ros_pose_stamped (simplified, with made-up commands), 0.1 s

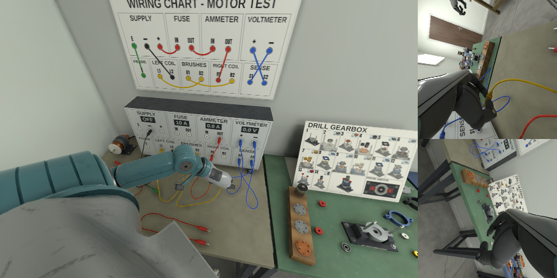R 376 -371 163, 30 -26 -92, 66 75 0, 11, tips 18 28 106, 17 66 108, 6 43 74. L 388 279 104, 46 19 -87, -37 93 0, 2, tips 18 -35 106, 18 -58 108, 6 -45 63. Base. Head 46 40. Camera 97 61 632, 53 55 -65, 72 -70 0
right_pose: {position: {x: 0.3756, y: -0.3712, z: 0.1628}, orientation: {x: 0.343, y: 0.917, z: -0.069, w: 0.189}}
right_gripper: {position: 0.0111}
right_thumb: {thumb_x: 0.0179, thumb_y: 0.0282, thumb_z: 0.1064}
right_index: {index_x: 0.0174, index_y: 0.0657, index_z: 0.1078}
right_middle: {middle_x: 0.0064, middle_y: 0.0430, middle_z: 0.0736}
left_pose: {position: {x: 0.3878, y: 0.2787, z: 0.1039}, orientation: {x: -0.184, y: 0.949, z: 0.048, w: 0.253}}
left_gripper: {position: 0.0018}
left_thumb: {thumb_x: 0.0179, thumb_y: -0.0347, thumb_z: 0.1062}
left_index: {index_x: 0.0184, index_y: -0.0583, index_z: 0.1078}
left_middle: {middle_x: 0.0063, middle_y: -0.0447, middle_z: 0.0630}
base: {forward: 0.0000, left: 0.0000, turn_left: 0.000}
head: {pan: 0.798, tilt: 0.701}

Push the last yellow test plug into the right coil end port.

right_pose: {position: {x: 0.3759, y: -0.3711, z: 0.1626}, orientation: {x: 0.343, y: 0.918, z: -0.069, w: 0.188}}
right_gripper: {position: 0.0113}
right_thumb: {thumb_x: 0.0184, thumb_y: 0.0283, thumb_z: 0.1067}
right_index: {index_x: 0.0174, index_y: 0.0657, index_z: 0.1071}
right_middle: {middle_x: 0.0063, middle_y: 0.0433, middle_z: 0.0735}
left_pose: {position: {x: 0.4306, y: 0.3171, z: 0.0829}, orientation: {x: -0.254, y: 0.932, z: 0.067, w: 0.248}}
left_gripper: {position: 0.0000}
left_thumb: {thumb_x: 0.0179, thumb_y: -0.0417, thumb_z: 0.1032}
left_index: {index_x: 0.0194, index_y: -0.0523, index_z: 0.1047}
left_middle: {middle_x: 0.0063, middle_y: -0.0445, middle_z: 0.0627}
base: {forward: 0.0000, left: 0.0001, turn_left: 0.000}
